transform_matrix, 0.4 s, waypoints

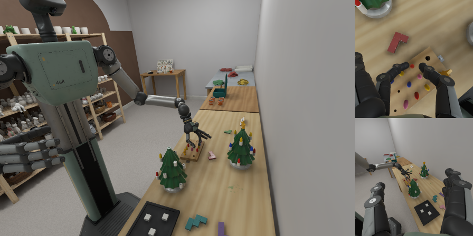R 534 -281 492, 22 97 -11, 97 -23 -3, 126, tips 0 -75 145, 23 74 147, 0 74 147, -23 74 147. L 573 396 74, 49 -25 -83, -45 -89 1, 20, tips 0 20 145, 23 -102 129, 0 -18 147, -23 -101 130. Base. Camera 1010 -387 688, -53 73 -42, 83 55 -9
right matrix: 0.056 0.973 0.222 0.534 0.103 -0.227 0.969 -0.281 0.993 -0.031 -0.113 0.492; gripper: 0.126; thumb: 0.000 -0.075 0.145; index: 0.023 0.074 0.147; middle: 0.000 0.074 0.147; ring: -0.023 0.074 0.147
left matrix: 0.748 -0.448 0.490 0.573 -0.372 -0.894 -0.251 0.396 0.550 0.005 -0.835 0.074; gripper: 0.020; thumb: 0.000 0.020 0.145; index: 0.023 -0.102 0.129; middle: 0.000 -0.018 0.147; ring: -0.023 -0.101 0.130
base: 0.000 0.000 0.000

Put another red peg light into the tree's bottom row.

right matrix: 0.056 0.973 0.222 0.534 0.104 -0.227 0.968 -0.280 0.993 -0.031 -0.114 0.492
left matrix: 0.748 -0.448 0.490 0.573 -0.372 -0.894 -0.251 0.400 0.550 0.006 -0.835 0.044; gripper: 0.017; thumb: 0.000 0.017 0.145; middle: 0.000 -0.016 0.147; ring: -0.023 -0.103 0.129
